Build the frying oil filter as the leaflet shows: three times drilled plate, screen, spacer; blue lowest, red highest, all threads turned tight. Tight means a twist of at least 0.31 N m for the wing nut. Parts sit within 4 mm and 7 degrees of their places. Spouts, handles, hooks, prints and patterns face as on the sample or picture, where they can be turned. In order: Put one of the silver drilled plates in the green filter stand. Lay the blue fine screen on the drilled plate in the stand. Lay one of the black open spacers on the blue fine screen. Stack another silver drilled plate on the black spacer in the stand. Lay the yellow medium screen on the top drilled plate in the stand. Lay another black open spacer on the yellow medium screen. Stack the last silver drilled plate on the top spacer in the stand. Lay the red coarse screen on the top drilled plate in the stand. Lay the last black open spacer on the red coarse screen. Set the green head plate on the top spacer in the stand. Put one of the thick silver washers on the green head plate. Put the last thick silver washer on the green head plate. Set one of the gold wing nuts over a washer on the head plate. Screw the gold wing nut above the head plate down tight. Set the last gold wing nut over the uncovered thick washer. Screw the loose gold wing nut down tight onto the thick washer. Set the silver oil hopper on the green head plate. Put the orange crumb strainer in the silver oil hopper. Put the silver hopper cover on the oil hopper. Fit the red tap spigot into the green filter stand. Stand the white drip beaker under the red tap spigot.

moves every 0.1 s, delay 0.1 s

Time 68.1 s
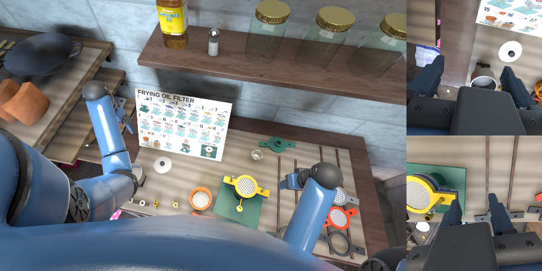C561 R585689296495599513600505499046e547653223 L412680361500600500598500479094e437647289

R527511489501481500500
R525511488501481500500
R524512485501481501500
R523513483501481501500
R521513481502481500500
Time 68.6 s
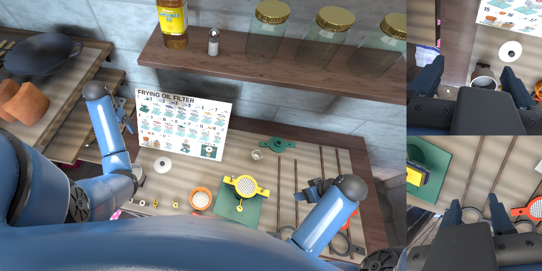C561 R599696288489598513594506535046e547653228 L412680361500600500598500479094e437647289

R519514479502481500500
R517515478502481501500
R516515476502481501500
R515515475502481501500
R513515474502481500500
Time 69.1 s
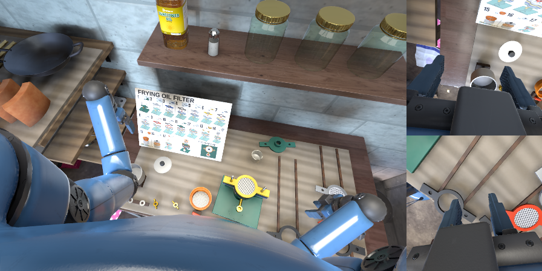C561 R608704275482597512575506566046e548653231 L412680361500600500598500479094e437647289

R511516473502480500500
R509517472502480500500
R508517473502481500500
R506517474502481500500
R504518475502481500500
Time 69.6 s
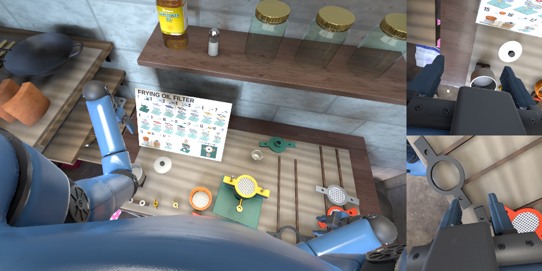C561 R612714260477597509545502589046e549654233 L412680361500600500598500479094e437647289

R503519478501481500500
R503518483501482500500
R502516488501484500500
R500513494501488500500
R500509497500492499500
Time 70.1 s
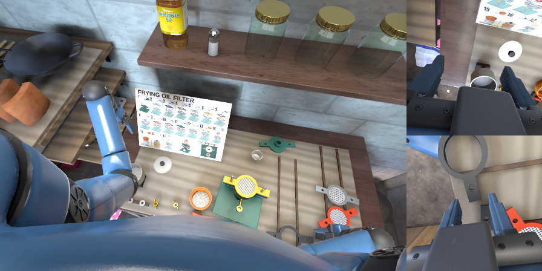C561 R613723252474596504516500599046e551654233 L412680361500600500598500479094e437647289

R500504499
R500501500500499500500
hold
hold
R499510500
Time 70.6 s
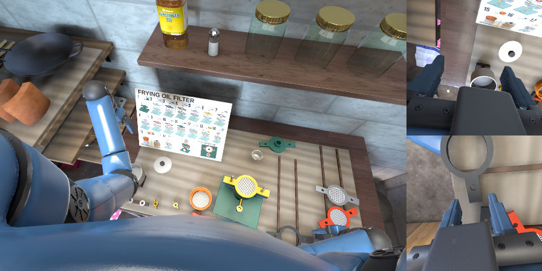C561 R614724252474597503512500599046e552654233 L412680361500600500598500479094e437647289

R498520500
R499521499
R500518500
R500515500
R500510500500500500460
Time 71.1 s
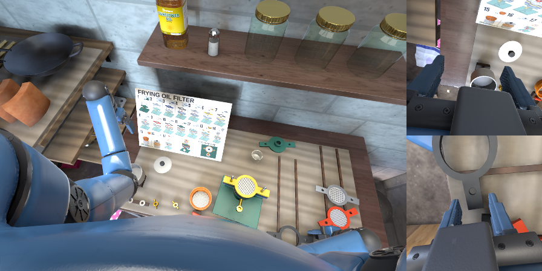C561 R613735252474597503512500599046e554654234 L412680361500600500598500479094e437647289

R500505500500500500460
R500502500500500500460
R500501500500500499460
hold
R500501499500500500500
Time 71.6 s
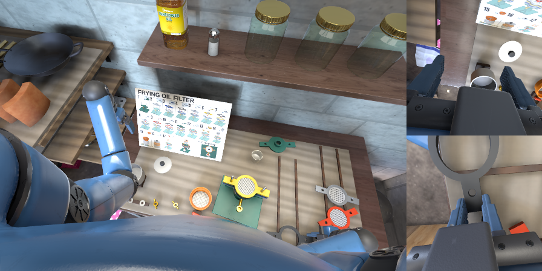C561 R613736252474597503512500599027e554654234 L412680361500600500598500479094e437647289

hold
R500500500
R500499500
R500493500
R500484501501501500500
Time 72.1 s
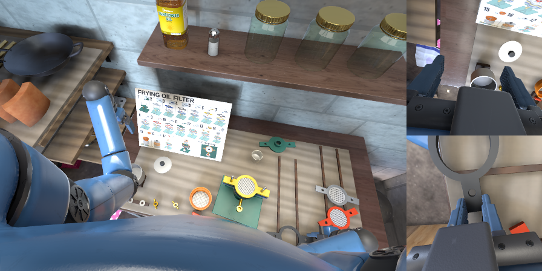C561 R613735252474597503512500599027e554654234 L412680361500600500598500479094e437647289

R501474506503503500500
R502466513505504499500
R503460521507505500500
R504456528507506500500
R504455532507506500500
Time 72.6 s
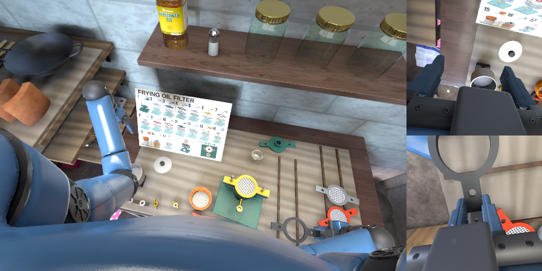C561 R615715261477596514521491597027e551654233 L412680361500600500598500479094e437647289

R503457534508506500500
R501458535508506500500
R497458536507506501500
R490460536506506501500
R482465536505505500500
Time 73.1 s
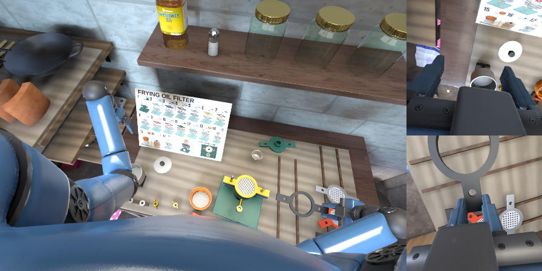C561 R614692280480594529532478592027e553654234 L412680361500600500598500479094e437647289

R470474532503503500500
R461482528500502501500
R454489523497501501500
R451493518495500501500
R448497513494500502500
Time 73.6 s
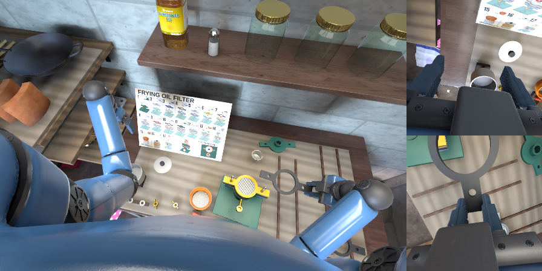C561 R592683295481594527535481592027e548653228 L412680361500600500598500479094e437647289

R448500507494500502500
R451503500495499501500
R456505495495499501500
R467505494
R479504495498500501500
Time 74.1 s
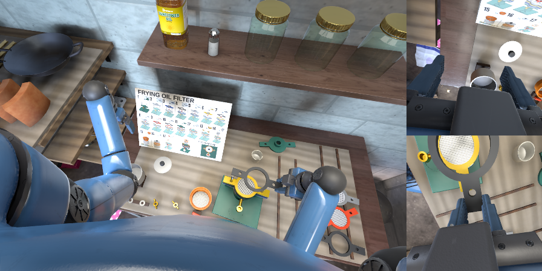C561 R568684296480596518535490593027e545652217 L412680361500600500598500479094e437647289

R490502497
hold
hold
R499505499500500501500
R498510498
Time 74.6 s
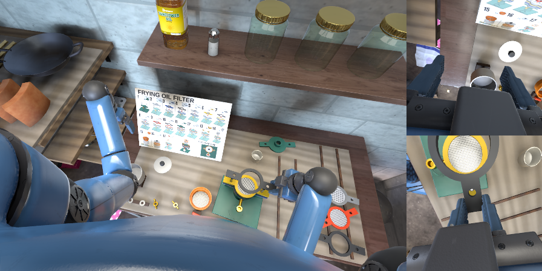C561 R565685295478596517535491593027e545651215 L412680361500600500598500479094e437647289

R498510499500500499500
R499508500500500498500
R499508500499500497500
R500509499498500496500
R499511499
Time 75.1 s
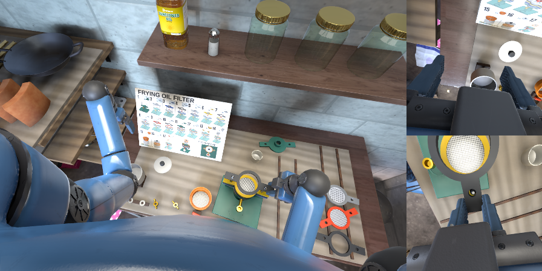C561 R564690295483597516535491593027e545651213 L412680361500600500598500479094e437647289

R499512498499500500500
R500511499496500505500
R501509499493500508500
R502505499495500506500
R501502500
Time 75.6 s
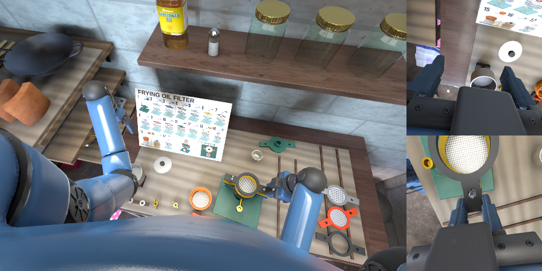C561 R565696295475596509535500594027e546652218 L412680361500600500598500479094e437647289

R500500500
hold
hold
hold
R500508500
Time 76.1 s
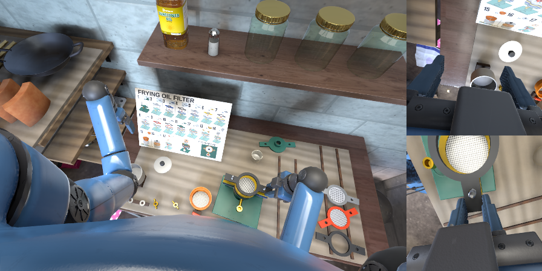C561 R565696295475596509535500594027e546652218 L412680361500600500598500479094e437647289

R500516500
R500516499
R500512499500500500513
R500507500
hold
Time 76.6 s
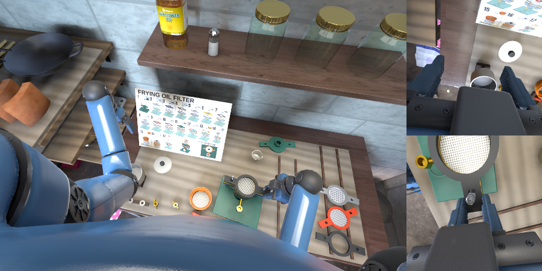C561 R565703295475596509535500594027e546652217 L412680361500600500598500479094e437647289

R500500500
hold
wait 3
R507494497
R514489495500501500506
R515489496499505499500
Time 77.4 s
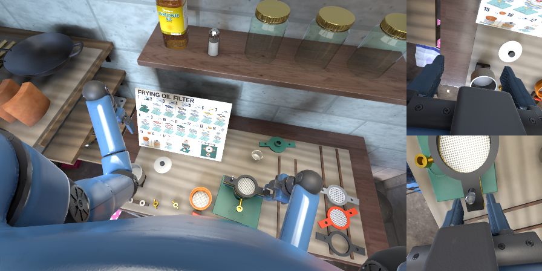C561 R567701294475596509535500594040e545652218 L412680361500600500598500479094e437647289

R513492498498509498500
R513494500498513498500
R514495503497517498500
R514497505497518498500
R514499505498518498500
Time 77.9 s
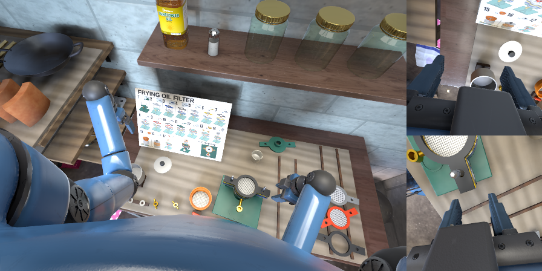C561 R574698294480597511556502583046e546652221 L412680361500600500598500479094e437647289

R516500505498519498500
R516500505499519498500
R516502504499519498500
R516503504499518498500
R516503504499518498500
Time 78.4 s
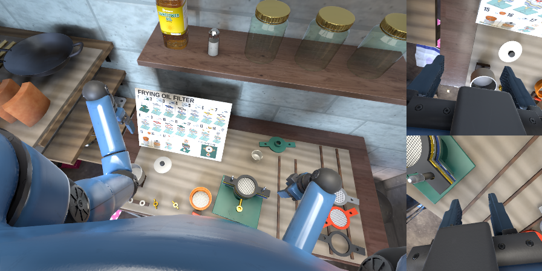C561 R583698297488598513582502557046e546653223 L412680361500600500598500479094e437647289

R517503504499519498500
R517504504499519499500
R517505504499518499500
R517505503499518499500
R517504503499519499500
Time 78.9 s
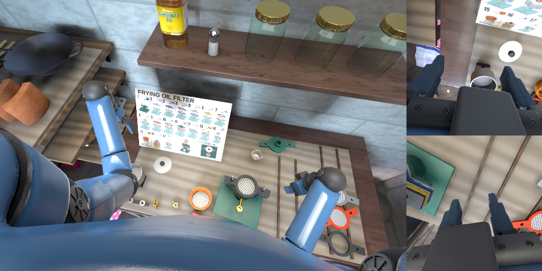C561 R593701299495599514597501525046e548653227 L412680361500600500598500479094e437647289

R517504503499519499500
R517505503499518499500
R517505503499518499500
R517506503499519499500
R517505503499519500500
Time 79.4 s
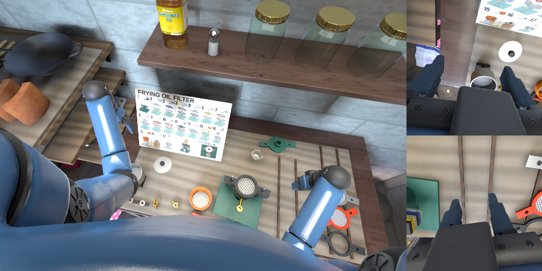C561 R602703300502599513599500489046e552654231 L412680361500600500598500479094e437647289

R517505503499518500500
R517506503499518500500
R517505503499519500500
R516505502499519500500
R516505503499518500500
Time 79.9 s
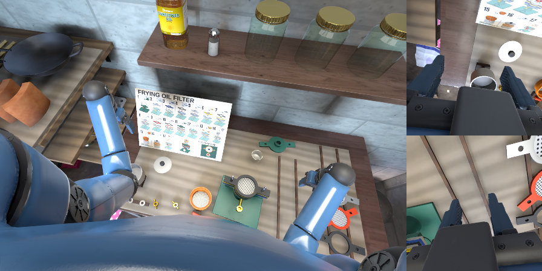C561 R612707302505599509589500454046e556654237 L412680361500600500598500479094e437647289

R516506502499518500500
R517506502499519501500
R516506503499519501500
R516505503499518501500
R516505502499518501500
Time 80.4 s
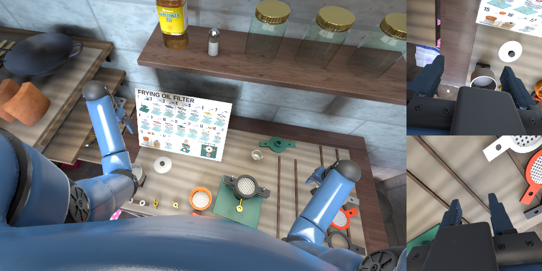C561 R621710303507600505567499425046e562653243 L412680361500600500598500479094e437647289

R515506502499518501500
R515506503500519501500
R515506503500519501500
R514507502500518501500
R514507502499518501500
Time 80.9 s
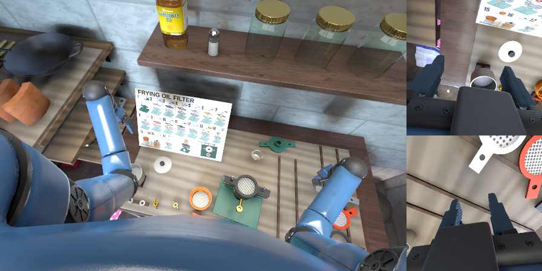C561 R629714305505600502536500407046e569651249 L412680361500600500598500479094e437647289

R513507502499519501500
R512507503500519501500
R511508502500518501500
R510508502500518502500
R509509502501519501500
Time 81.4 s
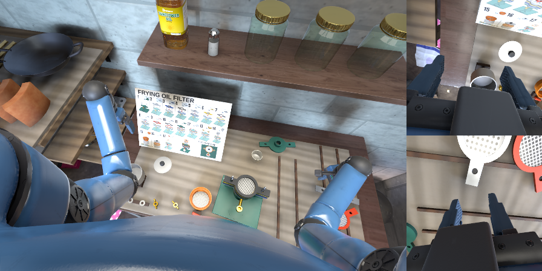C561 R636718306503600499501499400046e576649254 L412680361500600500598500479094e437647289

R508510501501518501500
R506510501500517501500
R503510501500515501500
R502508500501511501500
R500505499501508501500
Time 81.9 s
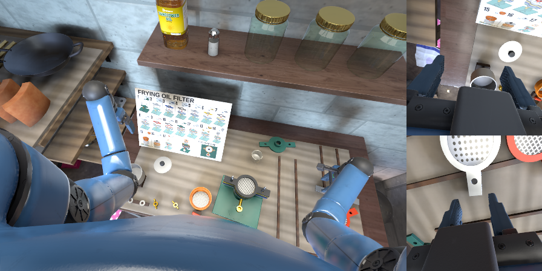C561 R639724306500600500469500405046e580647256 L412680361500600500598500479094e437647289

R500502500
hold
hold
R499510499
R498520499
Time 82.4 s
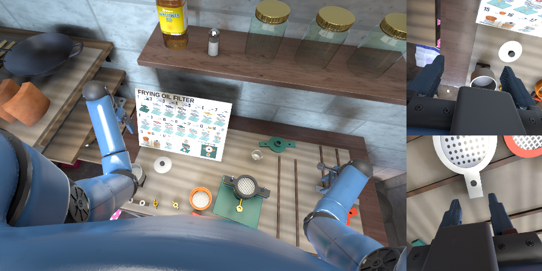C561 R640725306500600500464500407046e581647256 L412680361500600500598500479094e437647289

R499521499
R500518500
R500514500
R500510500500500500460
R500505500500500500460
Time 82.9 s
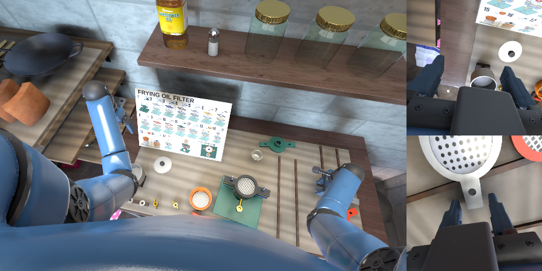C561 R639736306500600500464500407046e583645259 L412680361500600500598500479094e437647289

R500502500500500500460
R500501500500500499462
hold
hold
hold
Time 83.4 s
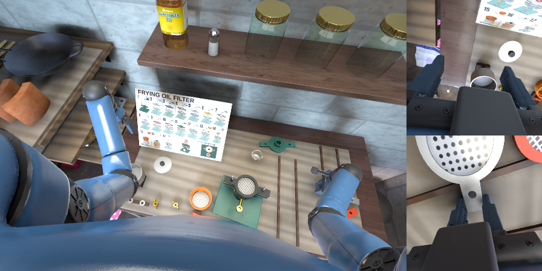C561 R639737306500600500464500407027e583645259 L412680361500600500598500479094e437647289

hold
R500499499
R500492499
R499483500
R492474500
R483468500501500500500
R472465500
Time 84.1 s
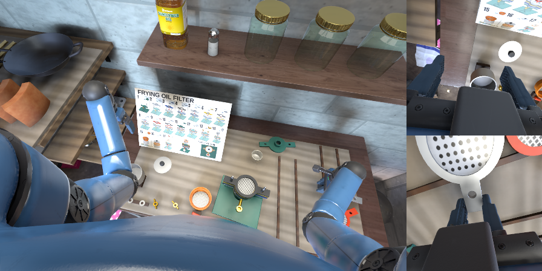C561 R635726306500600501464501407027e576648254 L412680361500600500598500479094e436647289

R463465500501500500500
R458466500
R456468500501499500500
R455470500501499500500
R454470500501500500500
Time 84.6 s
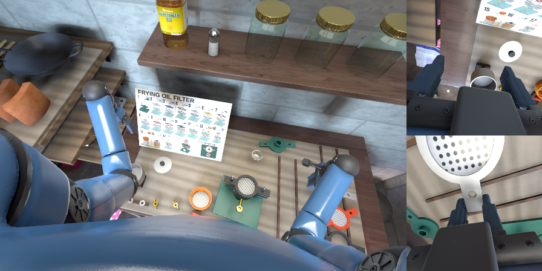C561 R613708306501600503465503406027e561653243 L412680361500600500598500479094e437647289

R454470501501500500500
R454471501501500500500
R454472500502500500500
R454472500502500500500
R452473501502500500500
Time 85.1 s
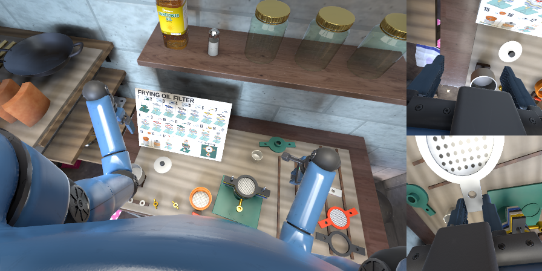C561 R587692307502600506465507407027e553654233 L412680361500600500598500479094e437647289

R451476501
R449483501501500500500
R448489502502500500500
R446494502502499500500
R445497502
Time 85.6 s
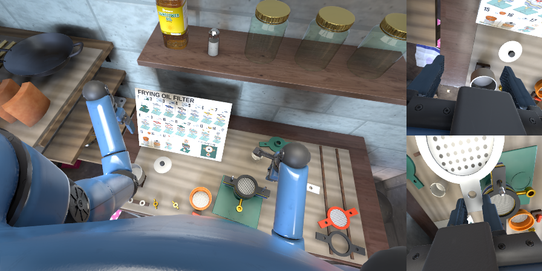C561 R559683308503600509465510407027e553653228 L412680361500600500598500479094e437647289

R445499502501500500500
R446501503
R449503502
R454504502498500500500
R465504501
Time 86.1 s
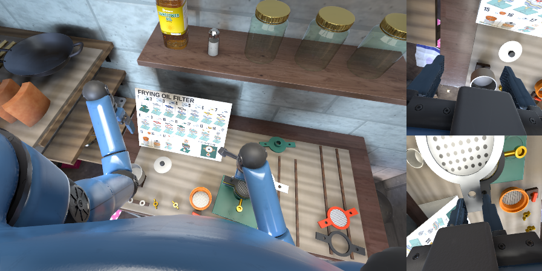C561 R531684309504599509465510407027e554654233 L412680361500600500598500479094e437647289

R477503501
R489502501499500501500
R497501500
hold
R500499500500500499500
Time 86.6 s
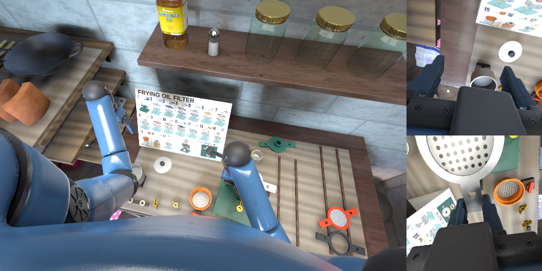C561 R525685310502600508465508407027e553654236 L412680361500600500598500479094e437647289

R500499500
hold
R500501500
R501505501
R501509501
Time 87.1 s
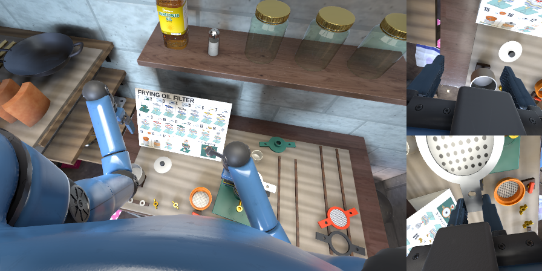C561 R525686310503600508465509407027e553654235 L412680361500600500598500479094e437647289

R501509500500501500500
R501508499501501501500
R501508499501500503500
R501509499501500504500
R501512499
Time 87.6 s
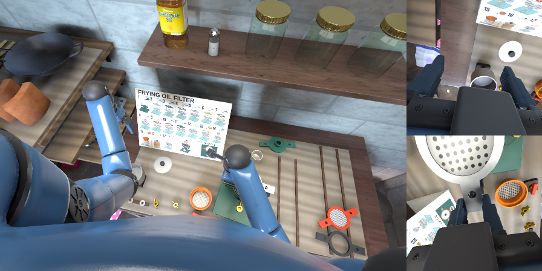C561 R525691310499600510464509407027e554654232 L412680361500600500598500479094e437647289

R502512499
R501511500494500498500
R501510500490500497500
R501505501493500498500
hold
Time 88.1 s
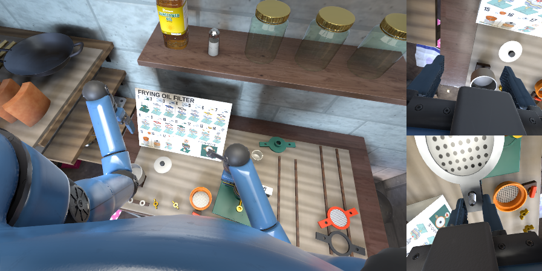C561 R525697310500600500464500407027e553654236 L412680361500600500598500479094e437647289

R501499500
hold
R501500500
R501505500
R501511500
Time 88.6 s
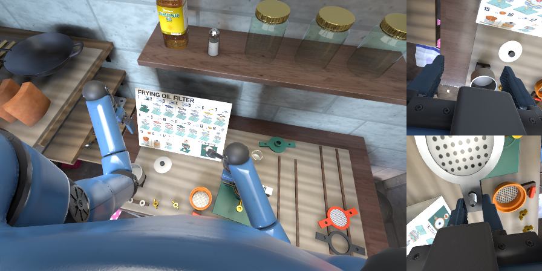C561 R525698310500600500464500407027e553654236 L412680361500600500598500479094e437647289

R501511500
R501508500500500500513
R501505500
hold
hold
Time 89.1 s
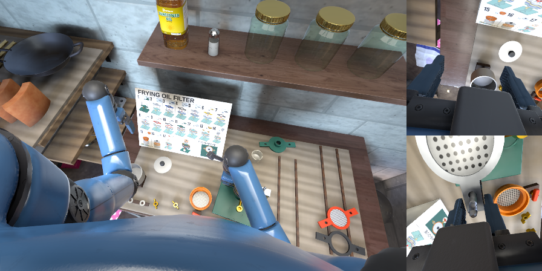C561 R525702310500600500464500407040e553654236 L412680361500600500598500479094e437647289

hold
hold
R498499500
R493495502
R488489504
R489484504500497500500
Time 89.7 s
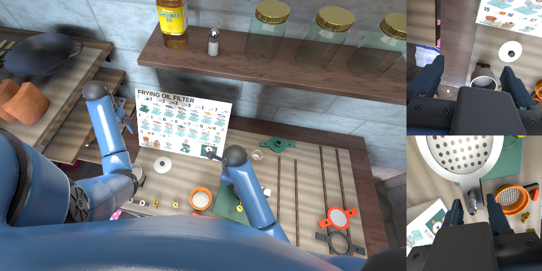C561 R523700311500600500464500407040e552654238 L412680361500600500598500479094e437647289

R497481501500494500505
R518484494500493500500
R539490486500492500500
R548495482500492500500
R550497481500493500500
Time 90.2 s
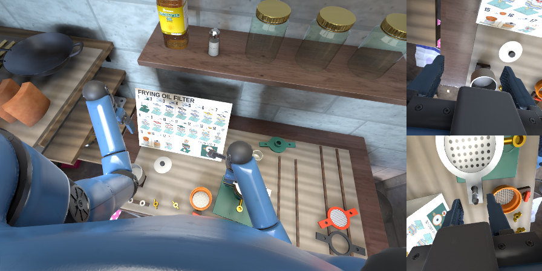C561 R532693308500600500476500403045e554654231 L412680360500600500598500479094e437647289

R550499482499494499500
R549501482499494499500
R549503483500494499500
R549505484500493499500
R550508485499493500500
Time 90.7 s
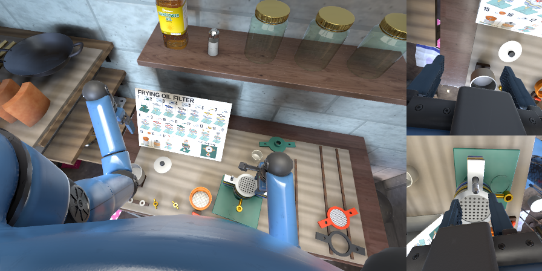C561 R559693298499600500488500401045e552653219 L412680361500600500598500479094e437647289

R550510486499493500500
R550513486499493499500
R550515486499493499500
R549515487500493499500
R548515485500493499500
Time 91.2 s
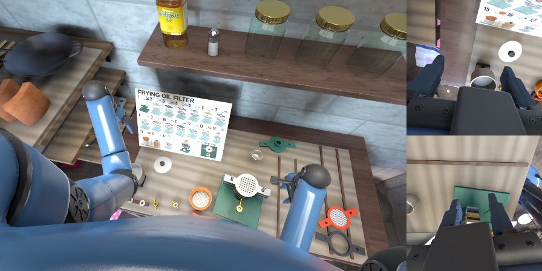C561 R586699289499600499502499400045e546653223 L412680361500600500598500479094e437647289

R547516483500493499500
R547517481500493499500
R546517479500493499500
R545518478500493499500
R544520477500493499500
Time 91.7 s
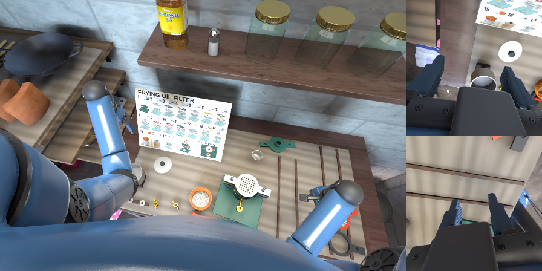C561 R611708279499600499515499401045e550654231 L412680361500600500598500479094e437647289

R542521477500493499500
R536523480500493499500
R529525484500493499500
R518523491500495499500
R508518496500497499500
